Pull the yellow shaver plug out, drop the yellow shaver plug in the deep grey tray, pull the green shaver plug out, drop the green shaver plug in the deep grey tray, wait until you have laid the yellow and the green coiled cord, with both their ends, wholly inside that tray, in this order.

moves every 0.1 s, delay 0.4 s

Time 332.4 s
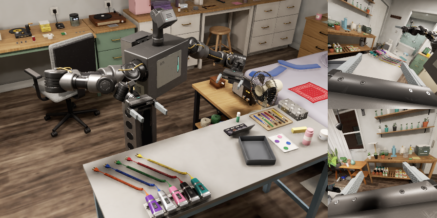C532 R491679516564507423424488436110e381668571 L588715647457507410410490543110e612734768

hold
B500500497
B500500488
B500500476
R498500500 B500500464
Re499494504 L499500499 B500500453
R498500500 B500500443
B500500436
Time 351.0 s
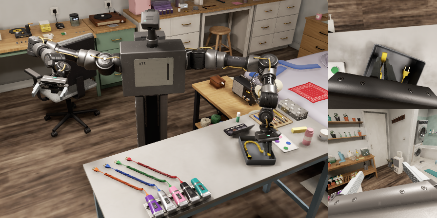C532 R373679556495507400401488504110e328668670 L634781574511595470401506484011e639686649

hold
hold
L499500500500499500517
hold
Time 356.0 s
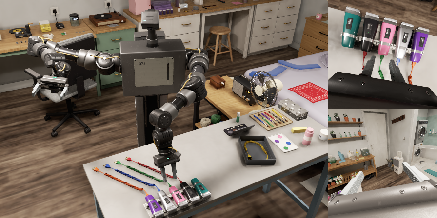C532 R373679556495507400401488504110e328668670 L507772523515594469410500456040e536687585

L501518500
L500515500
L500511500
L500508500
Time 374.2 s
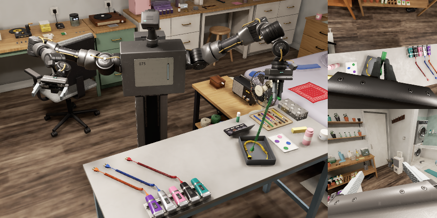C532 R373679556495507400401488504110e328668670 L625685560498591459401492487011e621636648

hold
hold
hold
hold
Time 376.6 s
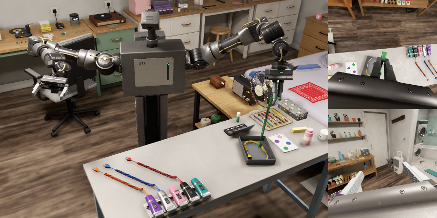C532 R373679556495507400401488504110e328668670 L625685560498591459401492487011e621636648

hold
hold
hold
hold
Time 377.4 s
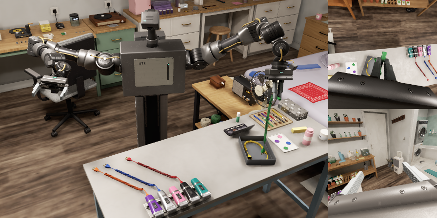C532 R373679556495507400401488504110e328668670 L625685560499591459401492487011e621636648

hold
hold
hold
hold
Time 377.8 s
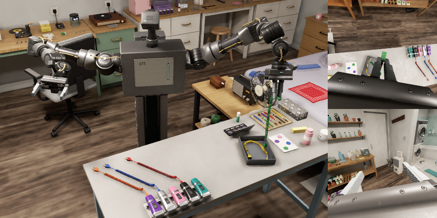C532 R373679556495507400401488504110e328668670 L625685560498591459401492487011e621636648

hold
hold
hold
hold
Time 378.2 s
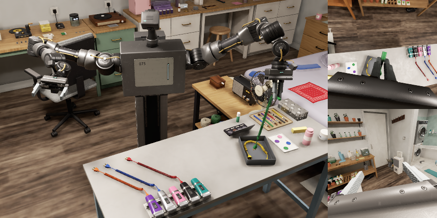C532 R373679556495507400401488504110e328668670 L625685560498591459401492487011e621636648

hold
hold
hold
hold
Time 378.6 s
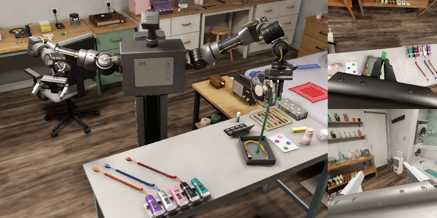C532 R373679556495507400401488504110e328668670 L625685560498591459401492487011e621636648

hold
hold
hold
hold
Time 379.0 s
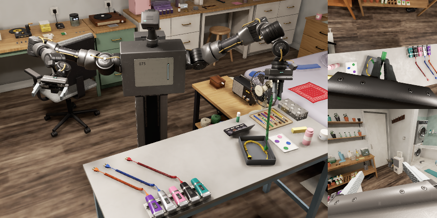C532 R373679556495507400401488504110e328668670 L625685560498591459401492487011e621636648

hold
hold
hold
hold
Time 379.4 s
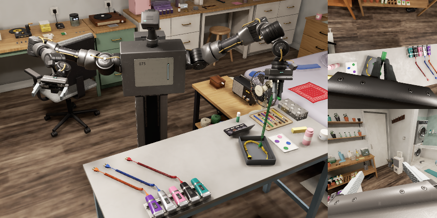C532 R373679556495507400401488504110e328668670 L625685560498591459401492487011e621636648

hold
hold
hold
hold
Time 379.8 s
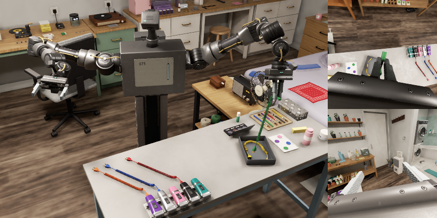C532 R373679556495507400401488504110e328668670 L625685560498591459401492487011e621636648

hold
hold
hold
hold
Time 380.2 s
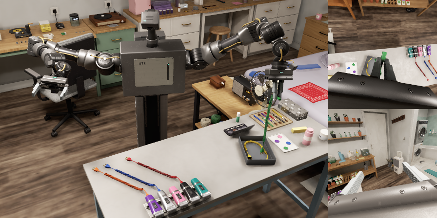C532 R373679556495507400401488504110e328668670 L625685560499591459401492487011e621636648

hold
hold
hold
hold
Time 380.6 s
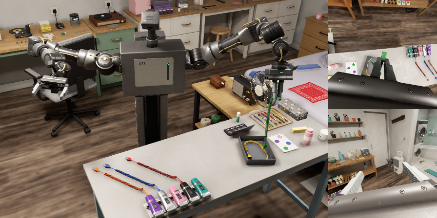C532 R373679556495507400401488504110e328668670 L625685560498591459401492487011e621636648

hold
hold
hold
hold
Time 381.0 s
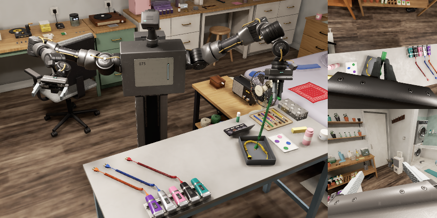C532 R373679556495507400401488504110e328668670 L625685560498591459401492487011e621636648

hold
hold
hold
hold
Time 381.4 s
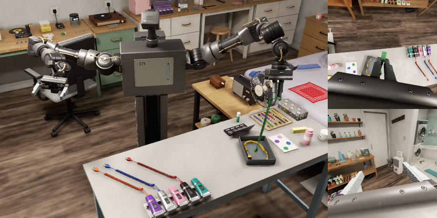C532 R373679556495507400401488504110e328668670 L625685560498591459401492487011e621636648

hold
hold
hold
hold
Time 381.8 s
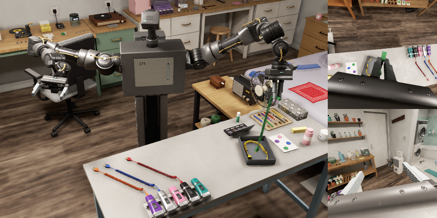C532 R373679556495507400401488504110e328668670 L625685560498591459401492487011e621636648

hold
hold
hold
hold
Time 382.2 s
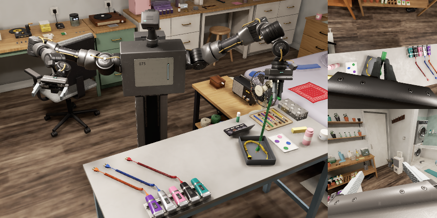C532 R373679556495507400401488504110e328668670 L625685560498591459401492487011e621636648

hold
hold
hold
hold
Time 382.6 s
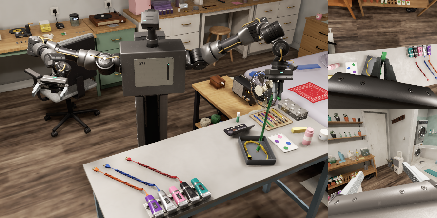C532 R373679556495507400401488504110e328668670 L625685560498591459401492487011e621636648

hold
hold
hold
hold
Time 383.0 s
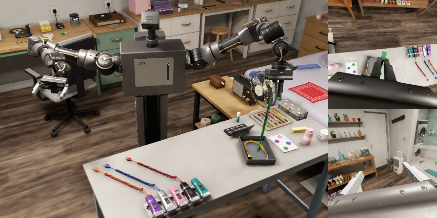C532 R373679556495507400401488504110e328668670 L625685560498591459401492487011e621636648

hold
hold
L500509500
L500520500
L500532501
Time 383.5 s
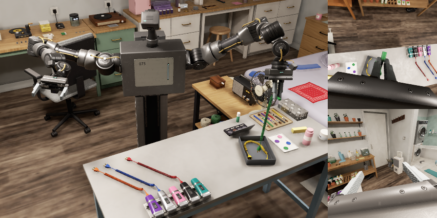C532 R373679556495507400401488504110e328668670 L625685560498591459401492487011e621636648

L499539503
L496538510500500500500
L492534520501500499500e516517516
L488526531e516515523
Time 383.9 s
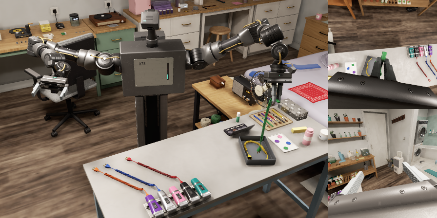C532 R373679556495507400401488504110e328668670 L625690560499591459401493487011e623638649

L487521538501500499500e516516526
L488523538502500499500
L490528536502500499500e515526518
L493533532502500498500e515530515
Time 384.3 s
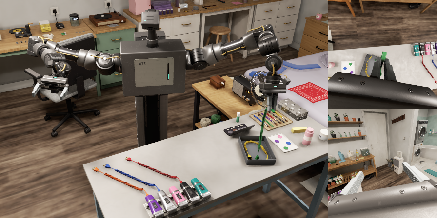C532 R373679556495507400401487504110e328668670 L623706565500592460401494486011e630647653

L497536529502499498500e512528513
L503539523502499498500
L509541517502500498500
L512543511503500498500
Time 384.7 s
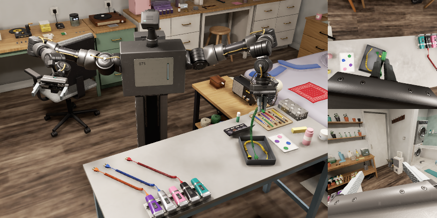C532 R373679556495507400401488504110e328668670 L617716581502592461401496486011e636655663

L514544506
L514544498502500498500e504523496
L513540490501500498500e501519488
L513536481501499498500e498513479
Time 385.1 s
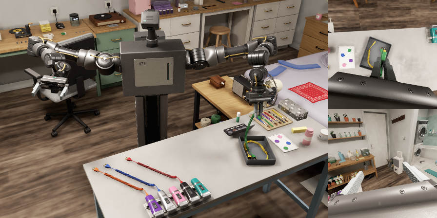C532 R373679556495507400401488504110e328668670 L619732589505593464401499485011e641667668

L515532473501499498500e496510473
L517530468501500498500e494508469
L516530468500500498500e494510472
L514533473500500499500e494514474
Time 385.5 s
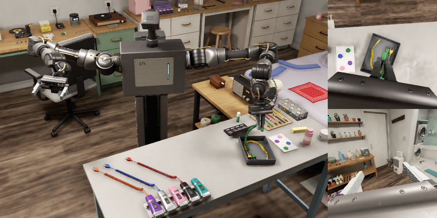C532 R373679556495507400401488504110e328668670 L625750588507594467401502485011e642676667

L510537481500500499500e494515477
L505539491500500499500e496514485
L501538500e498514492
L499529504e500511498
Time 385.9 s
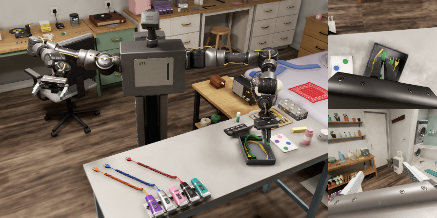C532 R373679556495507400401488504110e328668670 L632763576510595469401505484011e641680655

L498520505
L499510503
hold
hold
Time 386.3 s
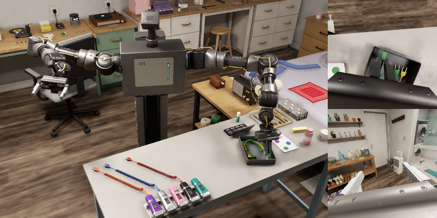C532 R373679556495507400401488504110e328668670 L634779573511595470401506484011e639686648

hold
hold
hold
L500500500500500500517
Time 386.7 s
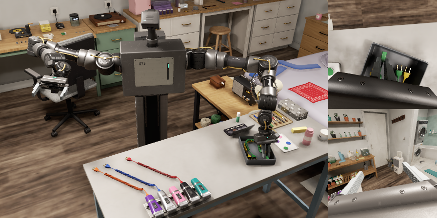C532 R373679556495507400401488504110e328668670 L633783574510595470401506484011e639688648

hold
hold
hold
hold
hold
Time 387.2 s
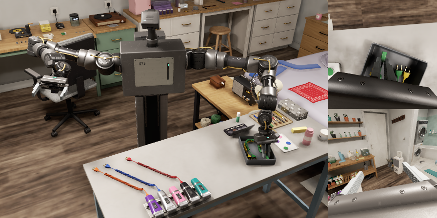C532 R373679556495507400401488504110e328668670 L633783574510595470401506484011e639688648

L500498500
L500489501
L499478501
L496464504
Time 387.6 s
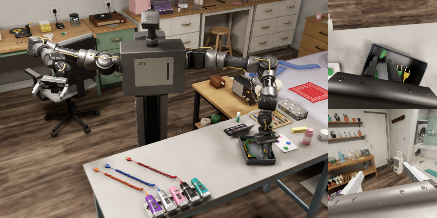C532 R373679556495507400401488504110e328668670 L633783574510595470401506484028e639688648

L494454508
L490450513
L486450518
L483454522e502483516
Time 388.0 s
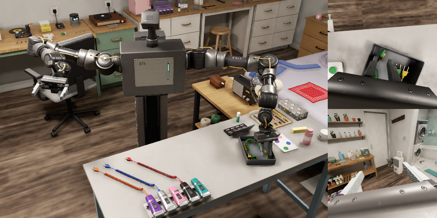C532 R373679556495507400401488504110e328668670 L633779574510595470401506484028e640686649

L482460523e502486515
L485471520
L489481515
L495492508
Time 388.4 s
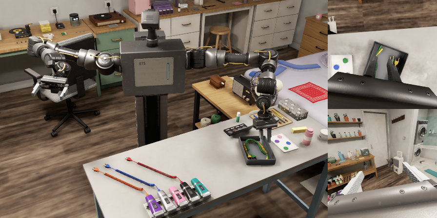C532 R373679556495507400401488504110e328668670 L630762578510595469401506484028e641681656

L498498503
hold
hold
hold
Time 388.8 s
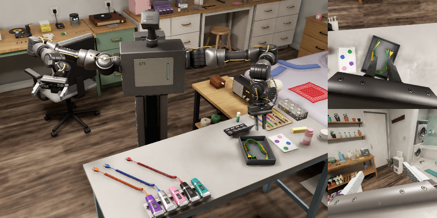C532 R373679556495507400401488504110e328668670 L623747586511594469401506484028e642677662

hold
hold
hold
hold
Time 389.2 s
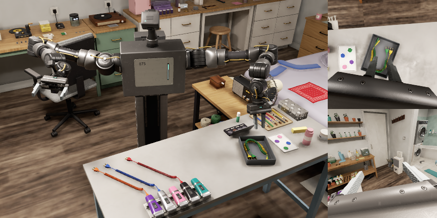C532 R373679556495507400401488504110e328668670 L622745588510595470401506484028e642677662

hold
hold
hold
hold
